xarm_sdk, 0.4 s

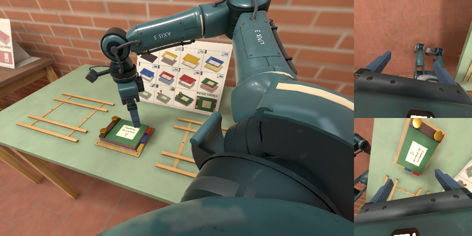R 420 -291 139, 0 0 -100, 83 -55 0, 110. L 304 284 322, 0 0 -100, 0 -100 0, 110. Base. Head -54 43. Camera 78 -67 466, 43 -59 -68, -81 -59 0
right.set_servo_cartesian([419.9, -290.7, 139.2, 179.9, 0.0, 56.3])
right.set_gripper_position(850)
left.set_servo_cartesian([304.0, 284.4, 321.6, 180.0, 0.0, 0.0])
left.set_gripper_position(850)
base.move(0.0, 0.0, 0.0)
head.move(-53.7, 43.0)

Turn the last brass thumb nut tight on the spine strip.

finish()
